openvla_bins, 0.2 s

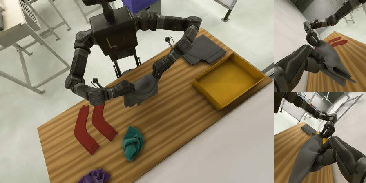R -41 -17 775, 44 18 88, 74 -63 -24, 3, tips 15 29 125, 21 46 124, 5 48 126, -13 48 122, -28 48 109. L 108 -106 792, -20 56 80, 84 -32 43, 0, tips 14 -35 124, 24 -47 125, 4 -48 125, -13 -47 122, -28 -49 109. Base. Camera 1786, -14 -40 -91

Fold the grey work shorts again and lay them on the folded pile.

127 128 128 128 128 128 0 128 128 128 128 128 128 128 128 128 128 128 128 128 128 128 128 128 128 128 128 128 0 128 128 128 128 128 128 128 128 128 128 128 128 128 128 128 128 128 128
